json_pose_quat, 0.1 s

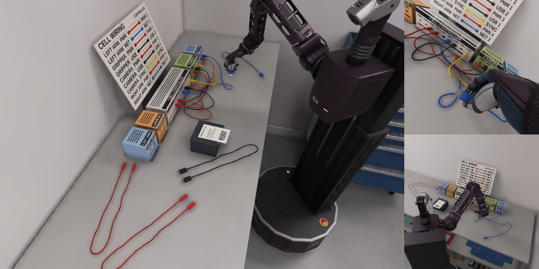R 271 -477 81, 10 16 -98, 83 -56 -1, 10, tips 12 27 105, 20 49 106, 5 51 105, -8 34 48, -18 34 44. Base. Camera 795 551 831, -23 -64 -73, -94 34 0
{"arm": {"position": [0.271, -0.477, 0.081], "rotation": [0.049, -0.879, -0.467, -0.082], "gripper": 0.010, "thumb": [0.012, 0.027, 0.105], "index": [0.020, 0.049, 0.106], "middle": [0.005, 0.051, 0.105], "ring": [-0.008, 0.034, 0.048], "little": [-0.018, 0.034, 0.044]}, "base": [0.000, 0.000, 0.000]}

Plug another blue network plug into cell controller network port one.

{"arm": {"position": [0.326, -0.475, 0.088], "rotation": [0.033, -0.926, -0.365, -0.086], "gripper": 0.000, "thumb": [0.014, 0.042, 0.100], "index": [0.019, 0.041, 0.104], "middle": [0.005, 0.046, 0.102], "ring": [-0.008, 0.035, 0.047], "little": [-0.018, 0.035, 0.043]}}
